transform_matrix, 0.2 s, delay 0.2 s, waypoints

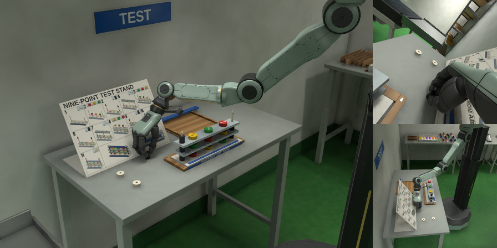R 735 204 34, 0 1 -100, 46 89 0, 11, tips 20 41 148, 31 71 150, 8 71 149, -13 49 76. Base. Camera 25 1521 863, 34 -84 -43, -93 -38 0
matrix: -0.890 0.455 -0.004 0.735 0.455 0.890 0.006 0.204 0.007 0.004 -1.000 0.034; gripper: 0.011; thumb: 0.020 0.041 0.148; index: 0.031 0.071 0.150; middle: 0.008 0.071 0.149; ring: -0.013 0.049 0.076
base: 0.000 0.000 0.000

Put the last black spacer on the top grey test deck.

matrix: -0.888 0.460 0.001 0.735 0.460 0.888 0.004 0.203 0.001 0.004 -1.000 0.038; gripper: 0.000; thumb: 0.021 0.054 0.144; index: 0.029 0.063 0.147; middle: 0.008 0.065 0.146; ring: -0.013 0.050 0.070
base: 0.000 0.000 -0.001
